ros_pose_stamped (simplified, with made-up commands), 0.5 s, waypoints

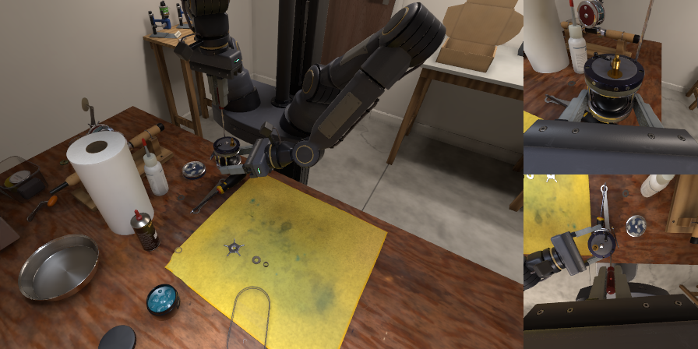R 396 72 241, 0 0 -100, 10 -99 0, 11. L 412 99 71, 30 -89 -34, -95 -32 -1, 69. Base. Camera 863 514 594, -60 -41 -69, -56 83 0
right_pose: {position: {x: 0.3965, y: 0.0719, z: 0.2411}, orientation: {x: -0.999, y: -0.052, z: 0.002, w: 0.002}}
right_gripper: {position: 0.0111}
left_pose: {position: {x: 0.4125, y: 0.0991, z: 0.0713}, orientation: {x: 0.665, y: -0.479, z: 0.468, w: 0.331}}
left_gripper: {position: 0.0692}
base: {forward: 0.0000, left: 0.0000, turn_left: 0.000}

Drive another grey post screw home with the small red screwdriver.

right_pose: {position: {x: 0.3959, y: 0.0685, z: 0.2392}, orientation: {x: -0.876, y: 0.482, z: 0.001, w: 0.001}}
right_gripper: {position: 0.0000}
left_pose: {position: {x: 0.4123, y: 0.0991, z: 0.0732}, orientation: {x: 0.664, y: -0.477, z: 0.470, w: 0.334}}
left_gripper: {position: 0.0594}
